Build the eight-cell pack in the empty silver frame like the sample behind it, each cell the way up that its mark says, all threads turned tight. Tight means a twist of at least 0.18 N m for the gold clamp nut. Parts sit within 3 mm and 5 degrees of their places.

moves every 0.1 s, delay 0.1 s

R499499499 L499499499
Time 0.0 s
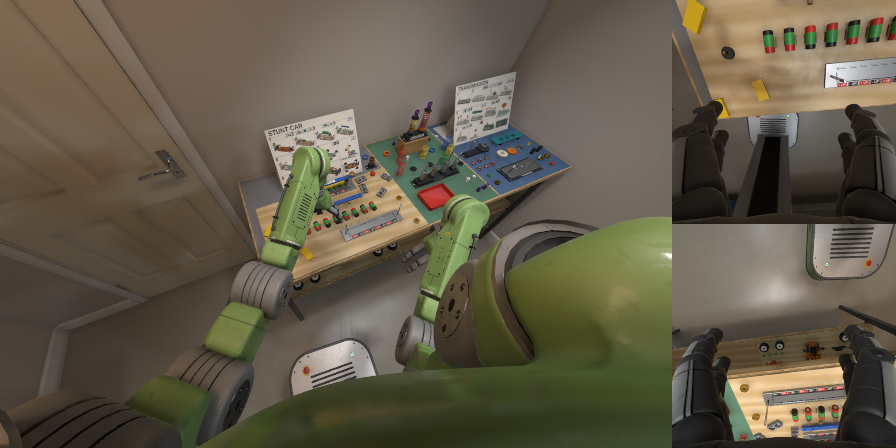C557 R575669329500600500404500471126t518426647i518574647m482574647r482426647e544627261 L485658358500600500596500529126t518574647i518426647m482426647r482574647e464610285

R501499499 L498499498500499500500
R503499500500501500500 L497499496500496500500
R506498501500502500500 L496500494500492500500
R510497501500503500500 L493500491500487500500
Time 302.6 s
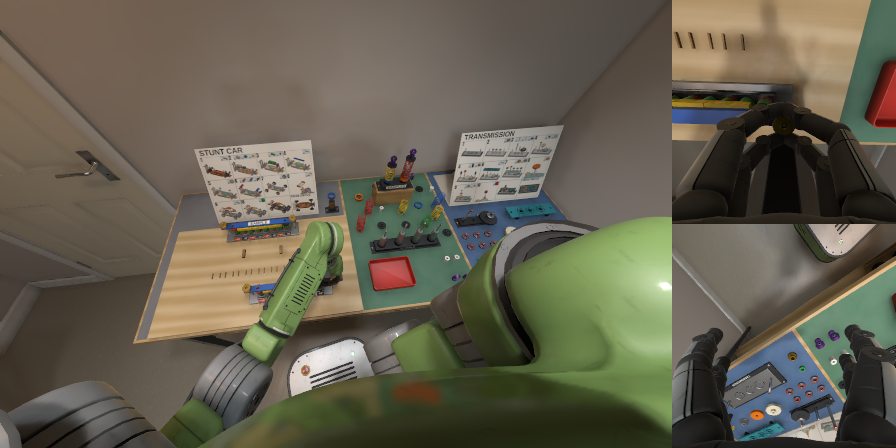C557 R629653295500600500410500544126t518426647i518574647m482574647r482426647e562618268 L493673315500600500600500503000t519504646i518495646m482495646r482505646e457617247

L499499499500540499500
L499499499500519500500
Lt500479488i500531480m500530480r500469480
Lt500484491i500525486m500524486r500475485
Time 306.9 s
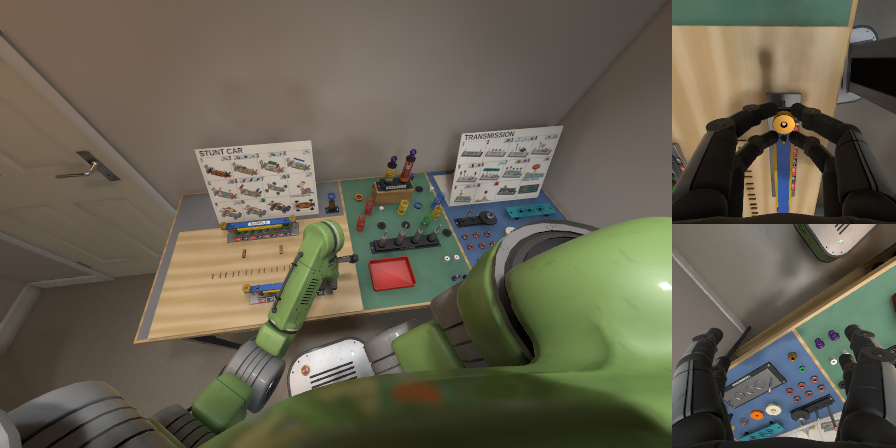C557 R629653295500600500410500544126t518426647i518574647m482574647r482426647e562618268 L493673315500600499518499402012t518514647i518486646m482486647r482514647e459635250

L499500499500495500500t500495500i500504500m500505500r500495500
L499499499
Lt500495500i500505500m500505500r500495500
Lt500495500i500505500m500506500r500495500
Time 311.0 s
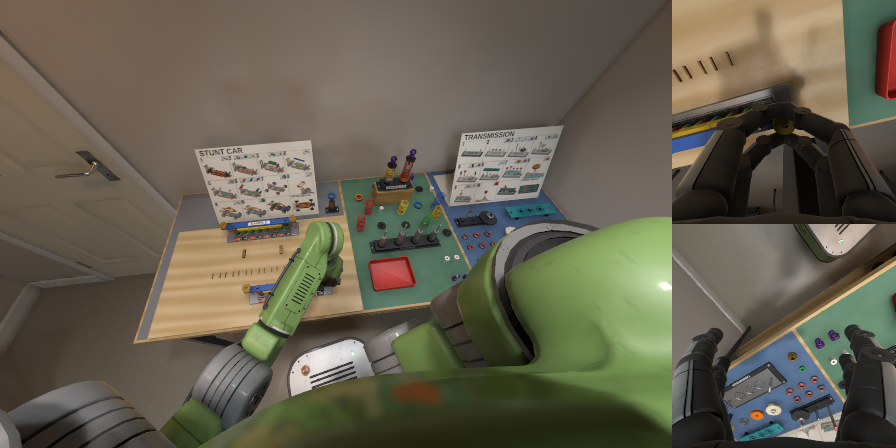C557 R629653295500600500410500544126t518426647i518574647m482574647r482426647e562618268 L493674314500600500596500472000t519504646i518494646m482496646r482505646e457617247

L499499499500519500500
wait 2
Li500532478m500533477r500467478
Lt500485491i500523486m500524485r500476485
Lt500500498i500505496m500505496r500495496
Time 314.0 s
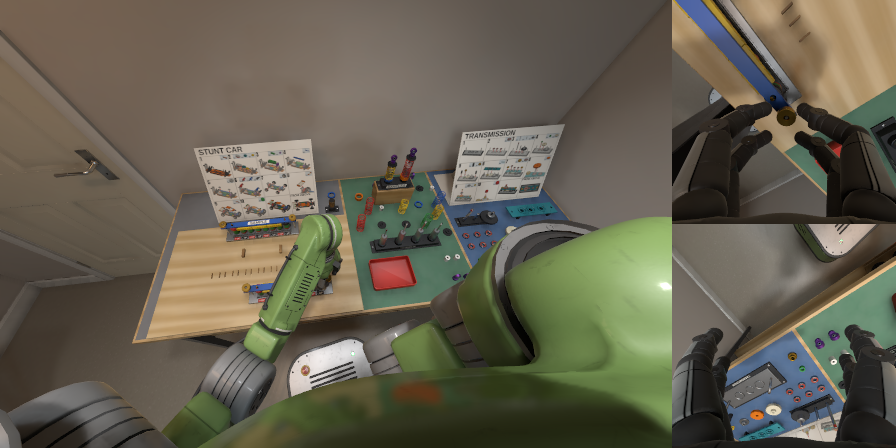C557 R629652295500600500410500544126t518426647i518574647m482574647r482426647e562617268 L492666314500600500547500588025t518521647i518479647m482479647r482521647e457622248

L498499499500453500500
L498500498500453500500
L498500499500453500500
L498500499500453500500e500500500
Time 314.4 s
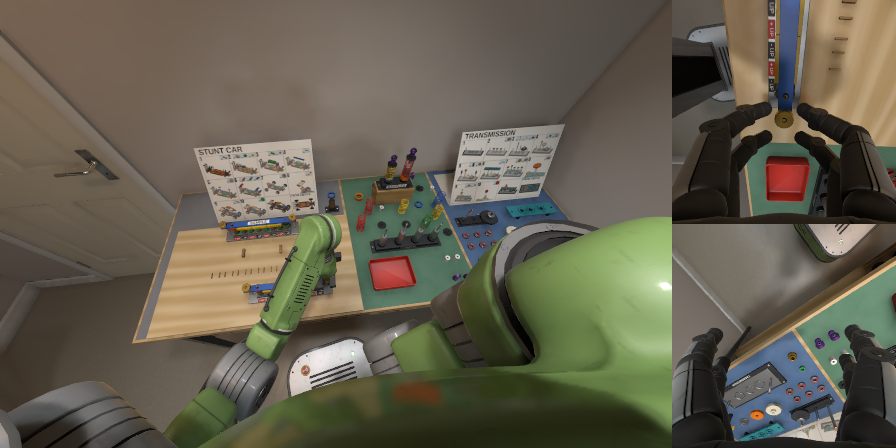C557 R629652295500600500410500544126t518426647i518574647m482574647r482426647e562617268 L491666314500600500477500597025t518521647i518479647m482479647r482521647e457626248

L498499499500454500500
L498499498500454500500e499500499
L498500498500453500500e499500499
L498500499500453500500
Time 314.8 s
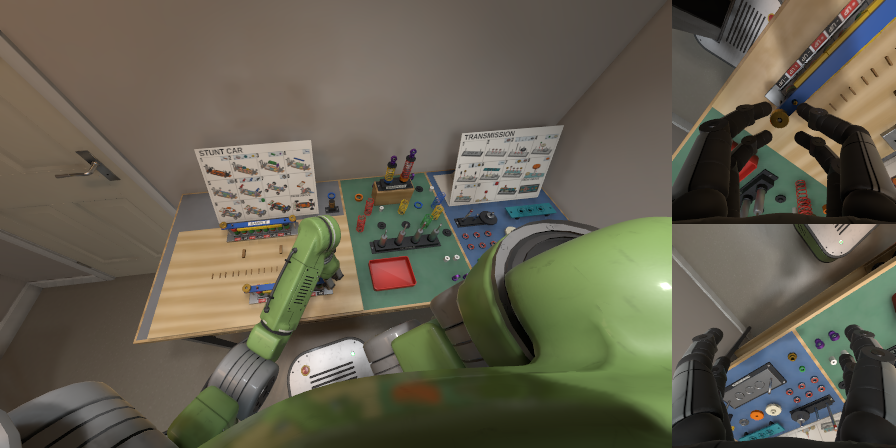C557 R629653295500600500410500544126t518426647i518574647m482574647r482426647e562618268 L491667314500600500419499559025t518521647i518479647m482479647r482521647e457627248

L498500499500453500500e500501500
Re500501500 L498499499500453500500e499496499
L498500499500453499500
L498500499500453500500
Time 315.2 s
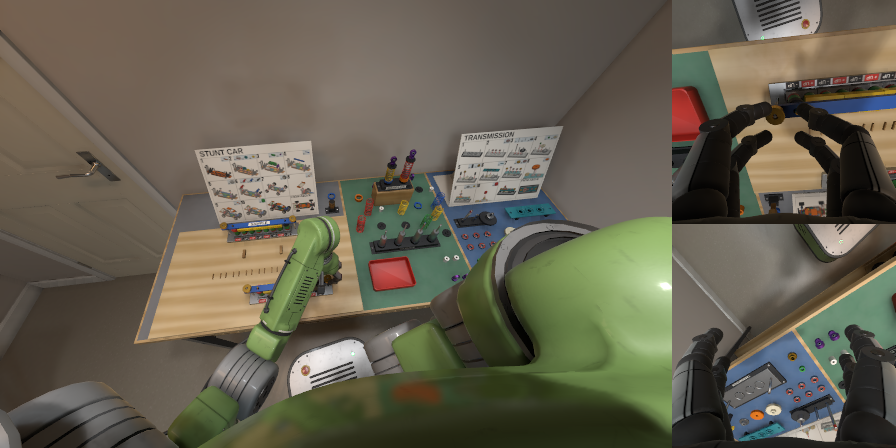C557 R629654295500600500410500544126t518426647i518574647m482574647r482426647e562618268 L490668314500600500400500491025t518521647i518479647m482479647r482521647e457628248

L498499499500453500500
L498499498500453500500
L498500499500454500500
L498500499500454500500
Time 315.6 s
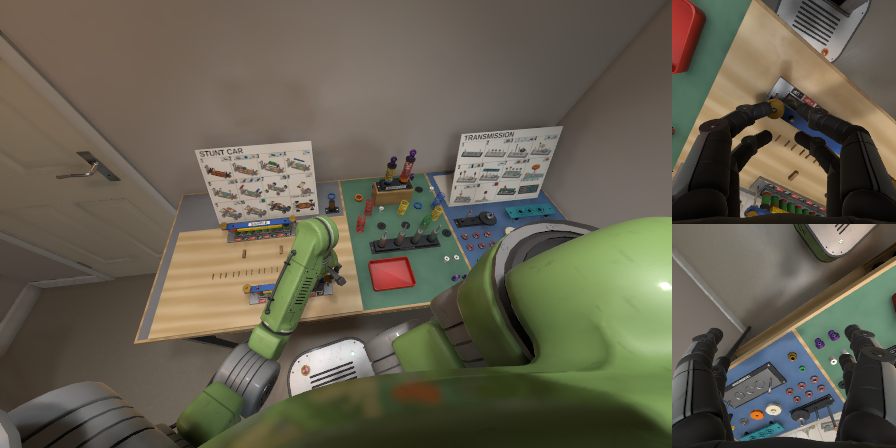C557 R629654295500600500410500544126t518426647i518574647m482574647r482426647e562618268 L490668314500600500431500427025t518521647i518479647m482479647r482521647e457631249

L498499499500453500500
L498499498500454500500
L498500499500459500500
L499501499500466500500
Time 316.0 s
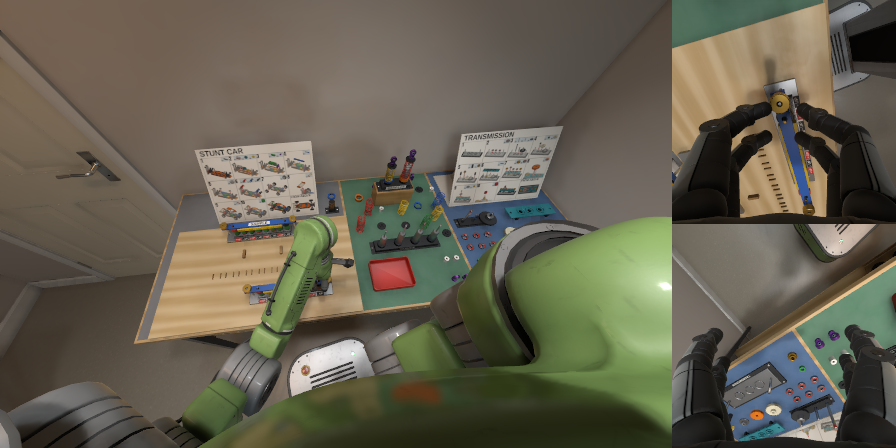C557 R629654295500600500410500544126t518426647i518574647m482574647r482426647e562618268 L489668313500600500494500400025t518521647i518479647m482479647r482521647e457633249

L499504499500477500500
L499506498500486500500
L499504499500493500500
hold
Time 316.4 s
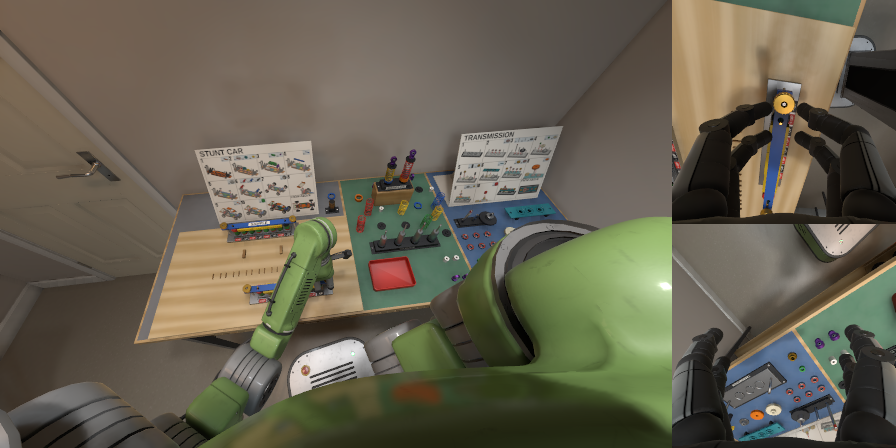C557 R629654295500600500410500544126t518426647i518574647m482574647r482426647e562618268 L489670313500600499525499403025t518521647i518479647m482479647r482521647e457635249

hold
hold
L499501498
L499502498
L499504499e499501498
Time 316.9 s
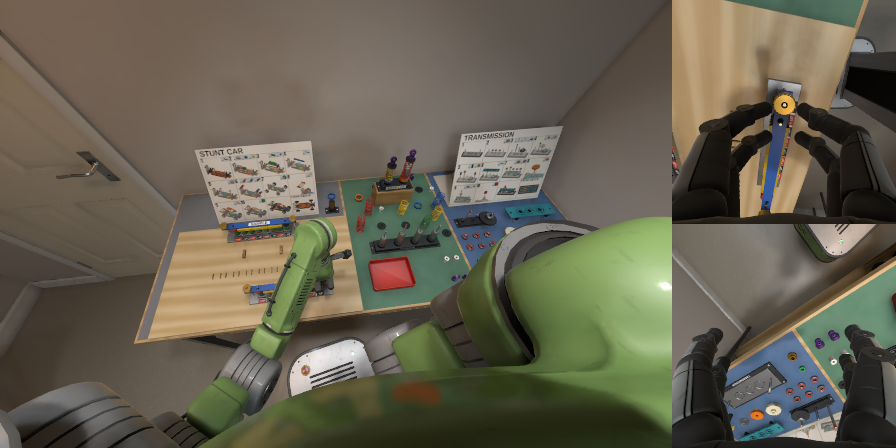C557 R629654295500600500410500544126t518426647i518574647m482574647r482426647e562618268 L489670313500600499526499403025t518521647i518479647m482479647r482521647e457635249

L499505499e499501498
Le499501499
L500501499
L500500499501500500500t500497500i500503500m500504500r500497500
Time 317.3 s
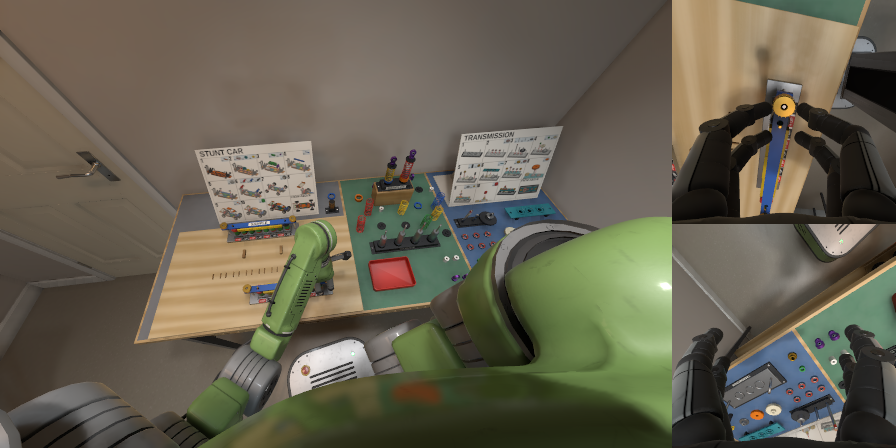C557 R629654295500600500410500544126t518426647i518574647m482574647r482426647e562618268 L489672313500600499526499403025t518521647i518479647m482479647r482521647e457636248

Lt500495500i500505500m500506500r500495500
Lt500495500i500505500r500495500
Lt500495500i500506500m500506500r500495500
Lt500495500i500506500m500506500r500495500
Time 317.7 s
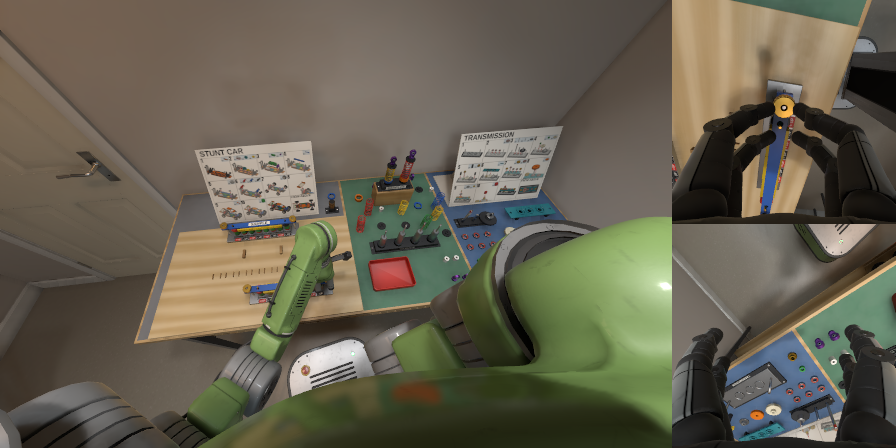C557 R629654295500600500410500544126t518426647i518574647m482574647r482426647e562618268 L489672313500600500526500403017t518516647i518483647m482484647r482516647e457636248

Lt500501500i500501500m500506500r500495500
Lt500501500m500506499r500495500
Lm500506499r500495500
Lt500501500m500506500r500495500
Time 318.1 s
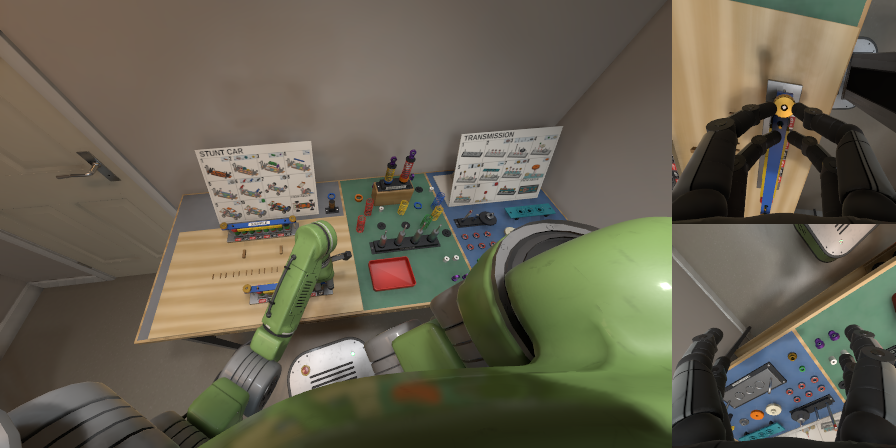C557 R629654295500600500410500544126t518426647i518574647m482574647r482426647e562618268 L489672313500600500526500403015t518515647i518484647m482491647r482511647e457636248

Lr500495500
Lt500496499i500507498m500505498r500494498
L499500499t500493498i500510497m500507496r500492496
Li500511496m500508495r500491495
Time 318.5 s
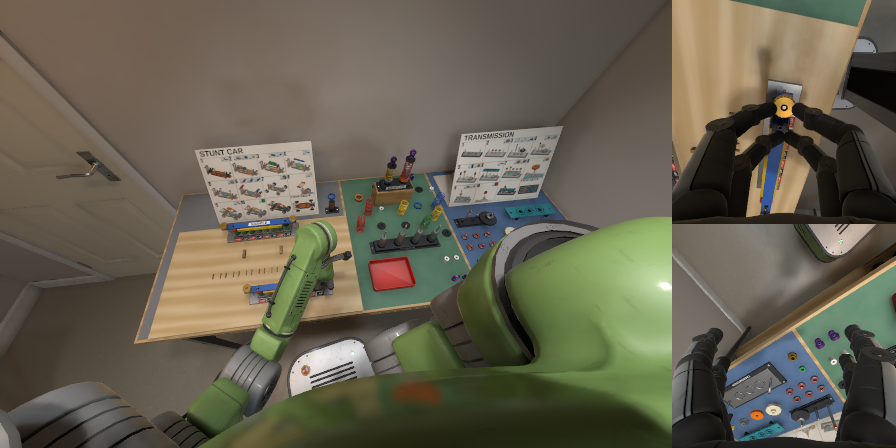C557 R629654295500600500410500544126t518426647i518574647m482574647r482426647e562618268 L489672313500600500526500403013t518514646i518485647m482494647r482507647e457636248

Lt500494498i500511496m500509495r500491495
L499501498t500494497i500512495m500510495r500490495
L499505498t500493497i500513495m500512495r500489495
L499509497t500492497i500515494m500513494r500487494
L498513496t500491496i500516493m500514493r500486493
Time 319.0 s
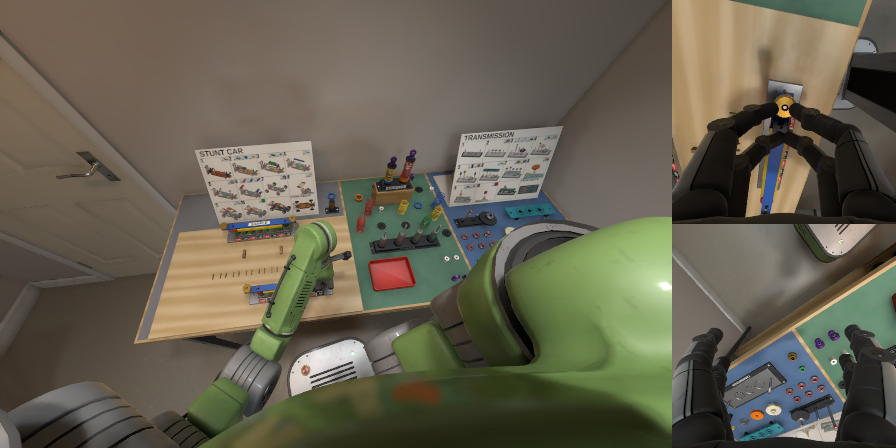C557 R629654295500600500410500544126t518426647i518574647m482574647r482426647e562618268 L489672314500600501526501403010t518512645i518486646m482495646r482506646e457636248

L498517496
L498517497t500490497i500519493m500516492r500484492
Lt500489497i500521492m500517491r500482491
Lt500488496i500522491m500518490r500481490
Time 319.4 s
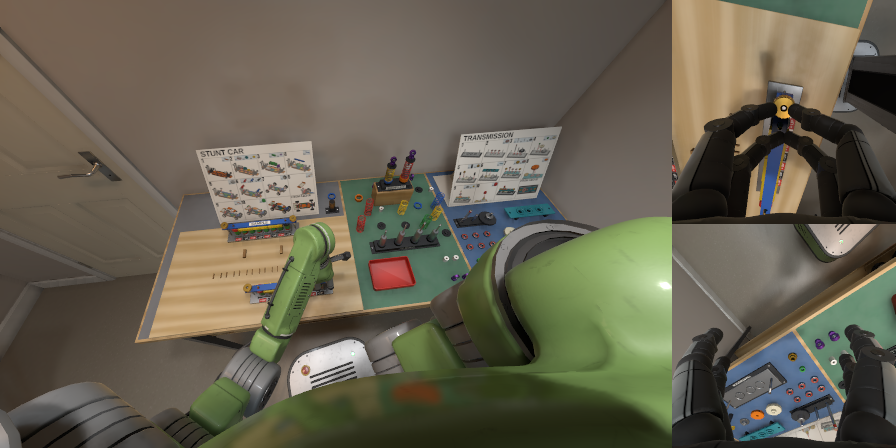C557 R629654296500600500410500544126t518426647i518574647m482574647r482426647e562619269 L489673314502600502526502403010t518511644i518485645m482495646r482506646e457638249

Li500524491m500520490r500480490
L498516498497501503500t500487495i500525490m500521488r500479489
L498516498498505503500t500486495i500526489m500522488r500478488
L497516499498511503500t500485494i500527488m500523487r500477487
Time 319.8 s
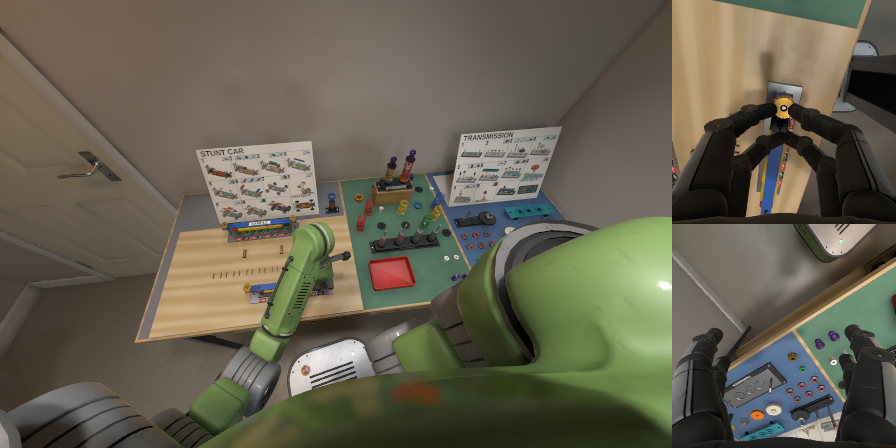C557 R629654296500600500410500544126t518426647i518574647m482574647r482426647e562619269 L489673314502600502524501403010t518511644i518485645m482496646r482506646e457637249

L497516501498521503500t500484494i500528488m500524486r500476486
L498516502498528503500t500483493i500530486m500525484r500475485
L498516502498531503500m500526484r500474484
L499516502498532503500t500482492i500532485m500527483r500473483
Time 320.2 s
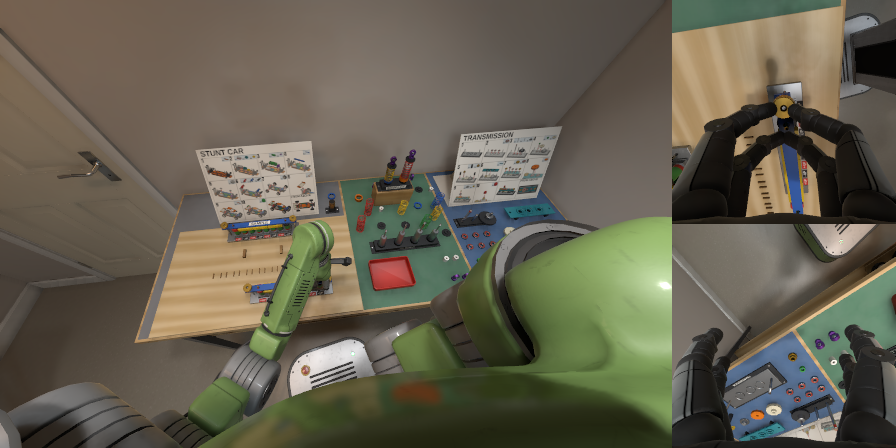C557 R629654296500600500410500544126t518426647i518574647m482574647r482426647e562619269 L489673316503600502491502400010t518511644i518485646m482496645r482506646e457637250

L500516502499532503500t500481491i500533483m500528482r500472482
L500516502499532503500t500480491i500534483m500529481r500471481
L501516502499532503500t500479490i500535482m500530480r500470480
L501516501499532503500i500536481m500531479r500469480
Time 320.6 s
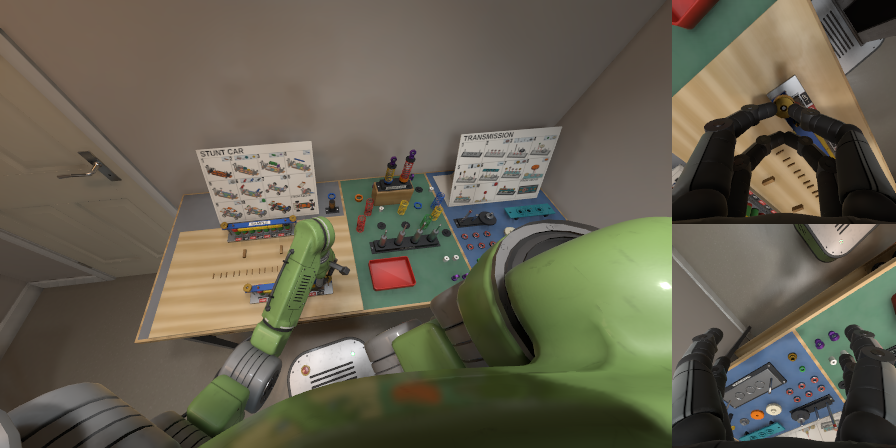C557 R629654296500600500410500544126t518426647i518574647m482574647r482426647e562619269 L490673318502600501446502416010t518511644i518485646m482496645r482506645e457635251

L502516501500532503500t500478489i500537480m500532478r500468479
Re500501500 L502516500500532503500e500498497
L502516499500532502500
L503516499500532502500
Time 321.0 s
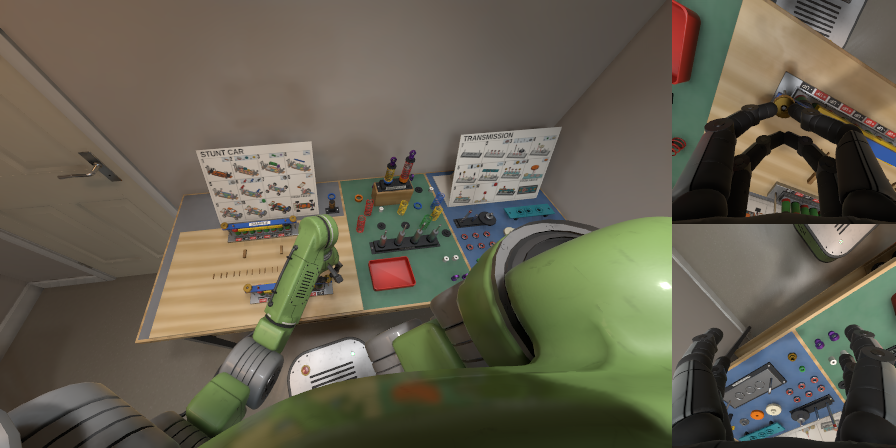C557 R629655296500600500410500544126t518426647i518574647m482574647r482426647e562620269 L491673319501600500413501450010t518511644i518485646m482496645r482505645e458633253

L503516498500532502500
L503516498500532501500
L503516497501532501500
L503516496501532501500
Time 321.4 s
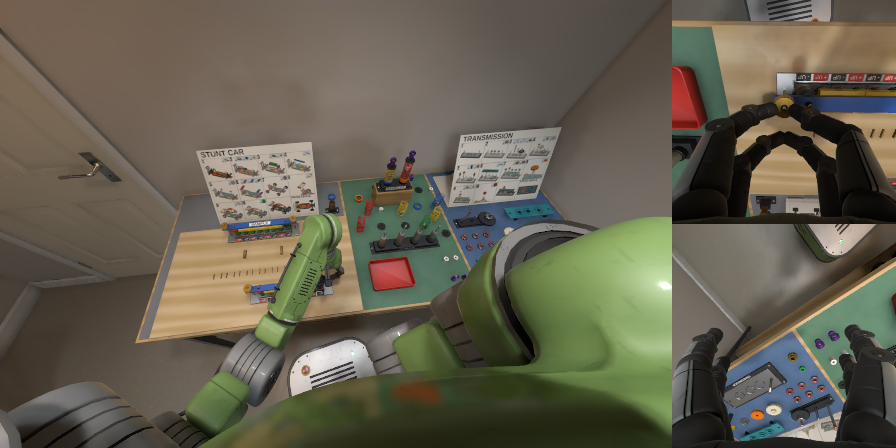C557 R629655296500600500410500544126t518426647i518574647m482574647r482426647e563620269 L493673320501600499400501495010t518512644i518485646m482496645r482505645e459631254

L503516496500532501500
L502516495500532501500
L502516494501532500500
L502516494501532500500
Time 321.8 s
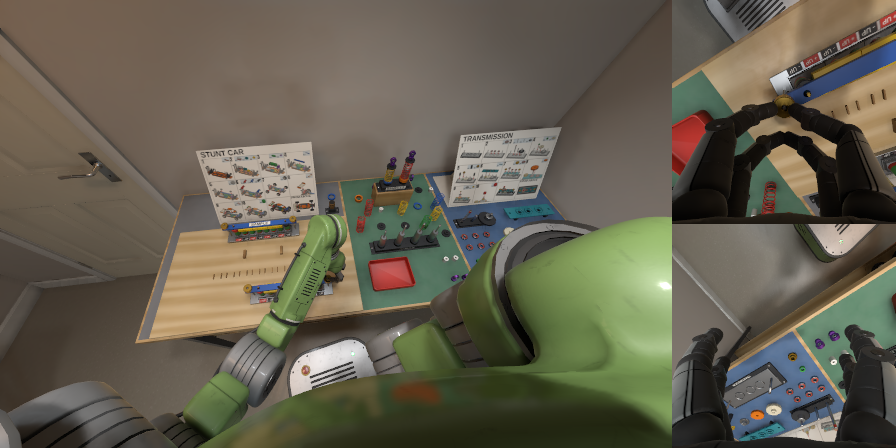C557 R629655296500600500410500544126t518426647i518574647m482574647r482426647e562620269 L495673319500600500409500542010t519512644i518485645m482496645r482505645e460629254

L501516493500532500500
L501516493500532500500
L500516493500531499500
L500516492500532499500
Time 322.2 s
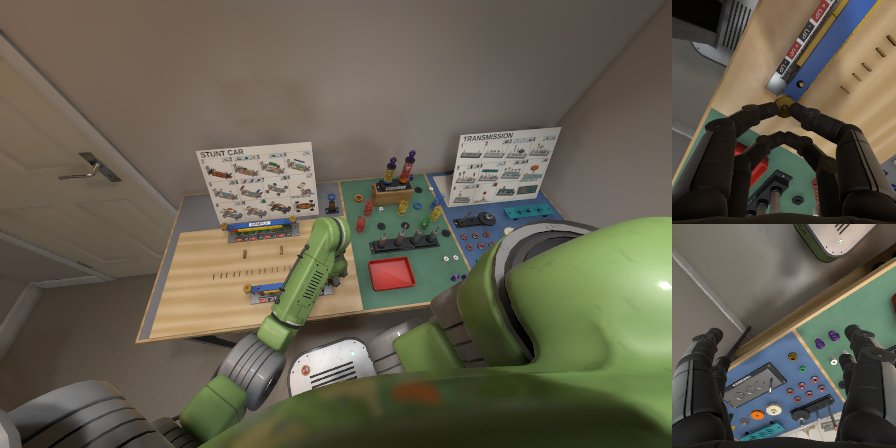C557 R629655296500600500410500544126t518426647i518574647m482574647r482426647e562620269 L497673318499600500439499579010t519512645i518486645m482496645r482505645e460628253

L499516492500532499500
L499516492499532499500
L498516492499532499500
L497516492499532499500
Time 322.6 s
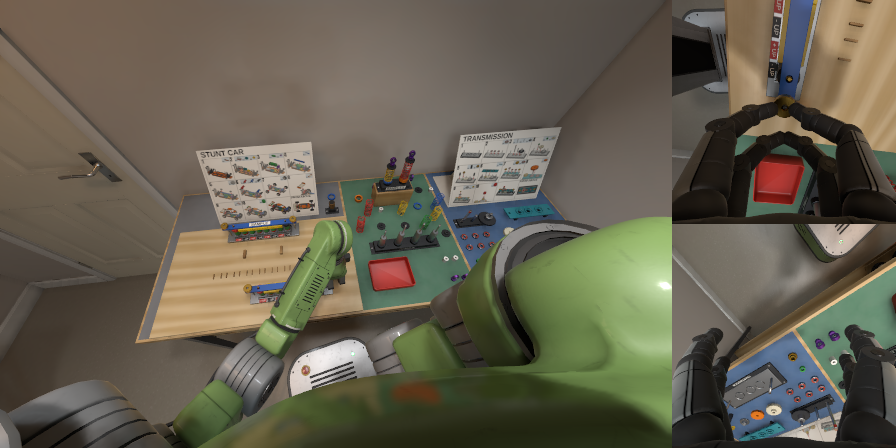C557 R629655296500600500410500544126t518426647i518574647m482574647r482426647e562620269 L498673316499600501481499598010t519512645i518486645m482496645r482505645e460626251

L497516493499528499500
L497516493499523499500
L496516494498521499500
L496516494498521499500
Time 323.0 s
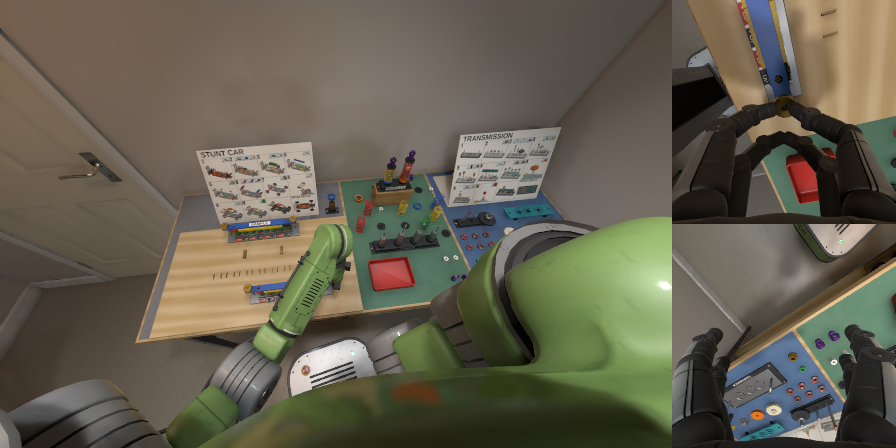C557 R629655296500600500410500544126t518426647i518574647m482574647r482426647e562620269 L498674315499600502520498598010t519512645i518486645m482496645r482505645e459625249

L496516494498522499500
L495516494498522499500
L495516494498521499500
L495516495497521499500
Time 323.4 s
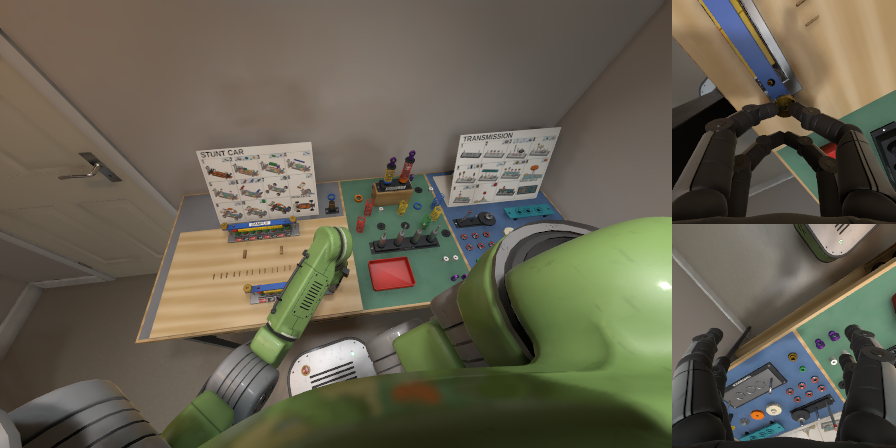C557 R629655296500600500410500544126t518426647i518574647m482574647r482426647e562620269 L497674313499600502549499587010t520512645i518486645m482496645r482505645e458625248

L495516495497521499500
L495516495497521499500
L494516495497522499500
L494516495497522499500
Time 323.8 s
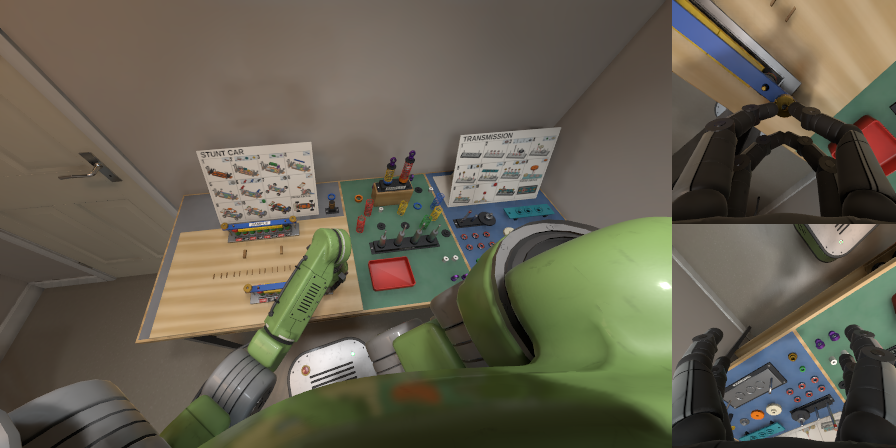C557 R629655296500600500410500544126t518426647i518574647m482574647r482426647e562620269 L496674312499600503572499569010t520512645i518486645m482496645r482505645e457624247

L494516496497522499500
L494516496497522499500
L494516496497521500500
L494516496496521500500
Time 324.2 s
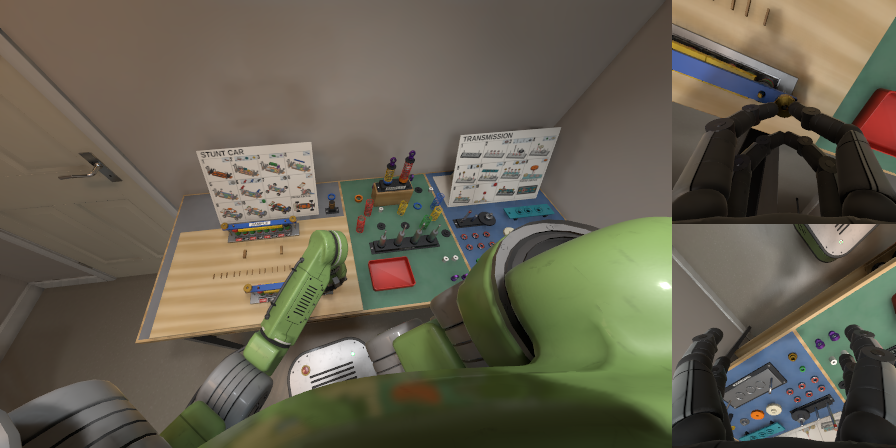C557 R629655296500600500410500544126t518426647i518574647m482574647r482426647e562620269 L495674311500600503590499544010t520512645i518486645m482496645r482505645e456623245

L494516497496522500500
L494516497496521500500
L495516497496516500500
L496516497497511500500
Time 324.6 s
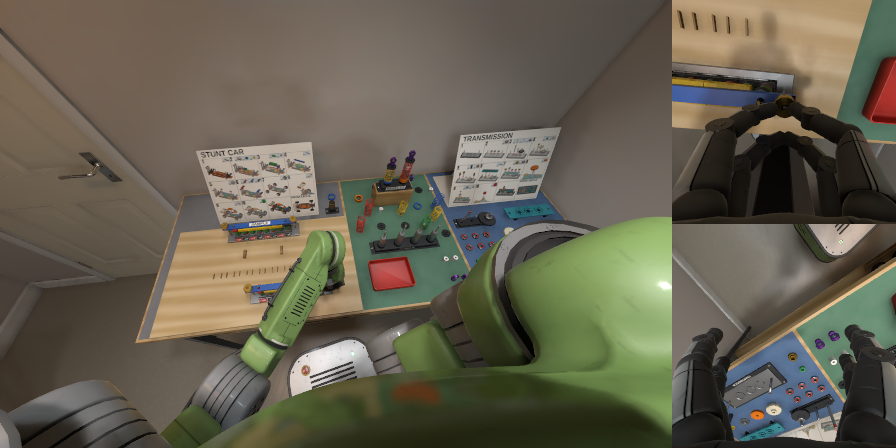C557 R629655296500600500410500544126t518426647i518574647m482574647r482426647e562620269 L494674311500600503599500517010t520512645i518486645m482496645r482505645e455622244

L496516497497509500500
L496515497496509500500
L496515497496509501500
L497516497496509501500
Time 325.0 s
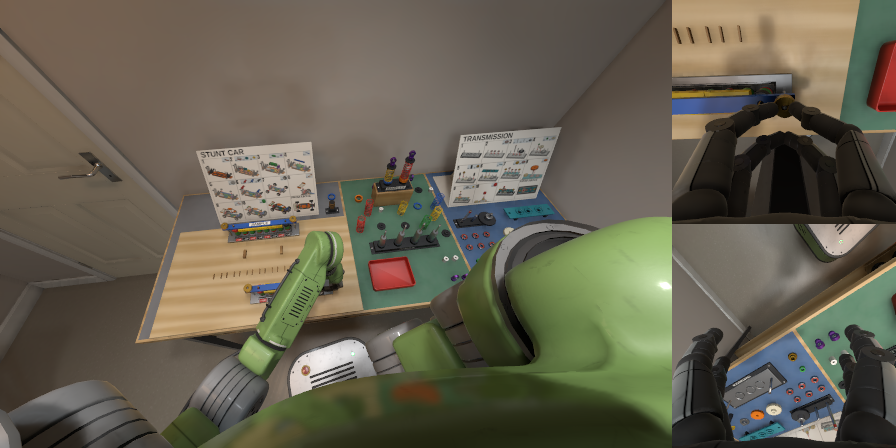C557 R629655296500600500410500544126t518426647i518574647m482574647r482426647e562620269 L493674311501600503600499505010t520512645i518486645m482496645r482505645e455621243

L497516497496509500500
L496516497496508500500
L496516497496508501500
L497516497496509501500
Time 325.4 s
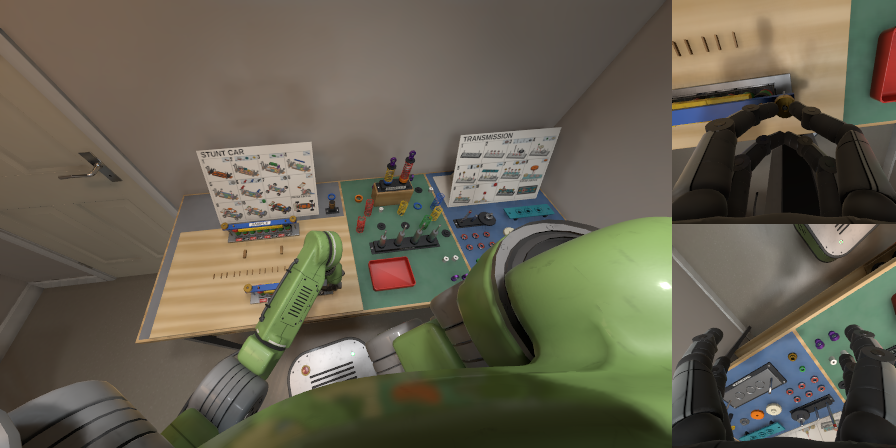C557 R629655296500600500410500544126t518426647i518574647m482574647r482426647e563620269 L493674311501600503600499495010t520512645i518486645m482496645r482505645e455621243

L497516497496509501500
L496516496496509501500
L496516496496514501500
L495516497496519501500
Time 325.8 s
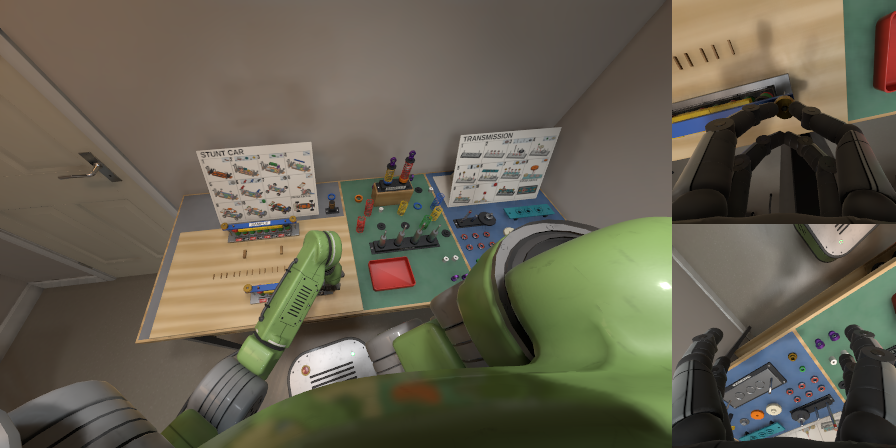C557 R629655296500600500410500544126t518426647i518574647m482574647r482426647e562620269 L492674311500600503598500483010t520512645i518486645m482496645r482505645e455620243

L494516497496521501500
L494516496496520501500
L495516496496513501500
hold
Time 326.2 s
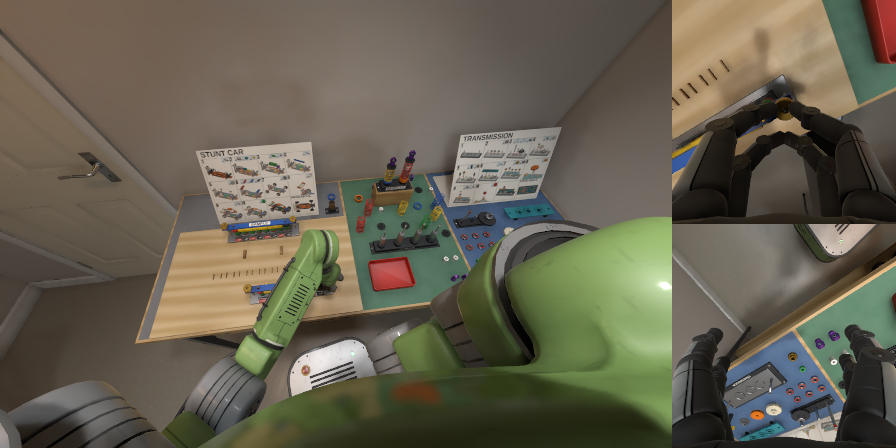C557 R629655296500600500410500544126t518426647i518574647m482574647r482426647e562620269 L491674312501600503590500457010t520512645i518486645m482496645r482505645e454619243

L496515494
hold
hold
L497511495
L498508496
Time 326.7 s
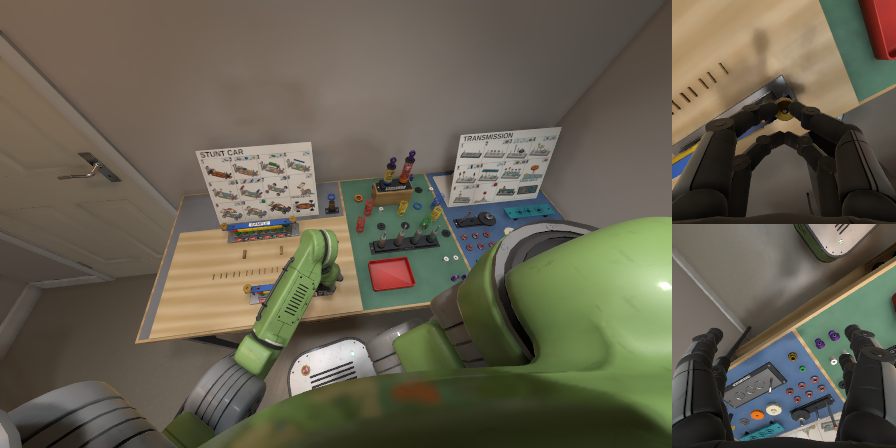C557 R629655295500600500410500544126t518426647i518574647m482574647r482426647e562620269 L491674312502600503590500456010t521512645i518486645m482496645r482505645e454619242

L499504498
L499501498t498477489
L500500498t499484492i500526486m500522486r500478486
Lt499497498i500508496m500501497r500498497
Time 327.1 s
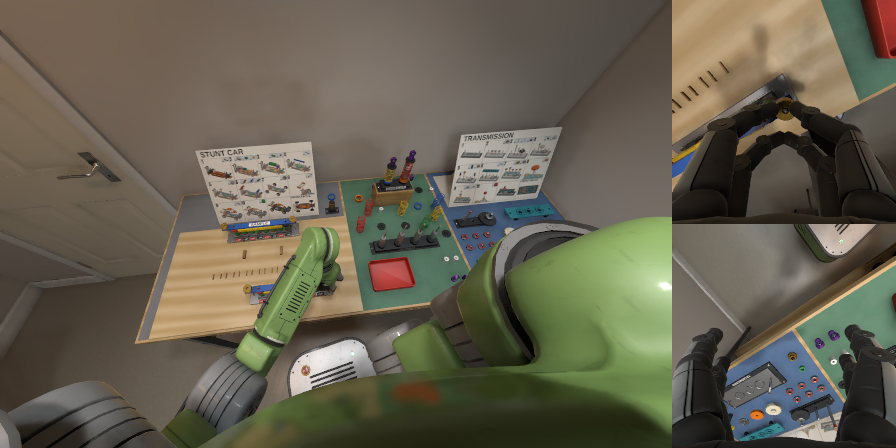C557 R629655295500600500410500544126t518426647i518574647m482574647r482426647e562620268 L491673311500600501590500455009t520512645i518487646m482496645r482505645e455618243

Lt499508501i500494500m500485501r500514501
Lt499509501i500492500m500484501r500515501
L500501498500501500500t498511502i500491501m500486502r500513502
Lt499505501i500493501
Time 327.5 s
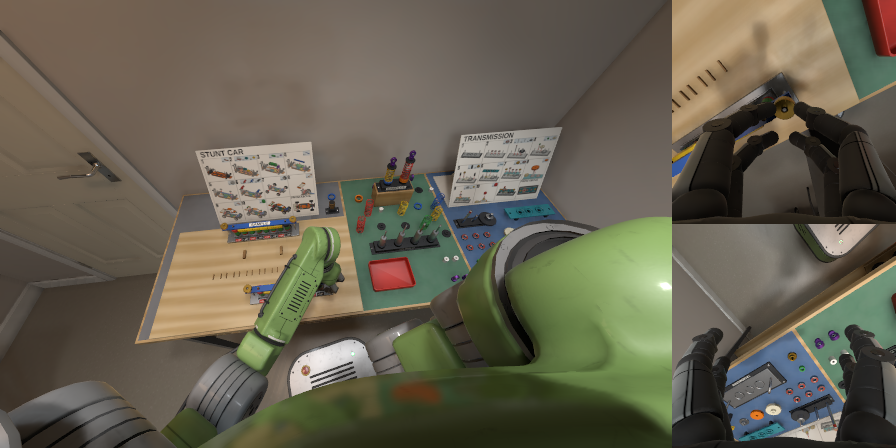C557 R629655295500600500410500544126t518426647i518574647m482574647r482426647e562620268 L492673311500600500589500455021t520519646i518482646m482484646r482517646e455618243

L499500500t499501501i500498501
Lt500499500
Li500501500
L499498499
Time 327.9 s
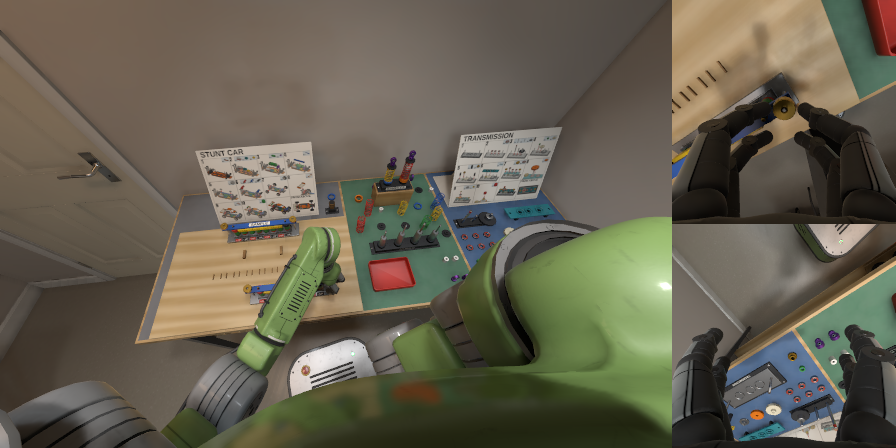C557 R629655295500600500410500544126t518426647i518574647m482574647r482426647e562620268 L491674311500600500589500455027t518522647i518478647m482480646r482520646e455618243

L498493499500495500500
L495488499500489500500
L492489498500479500500
L488493497500469500500
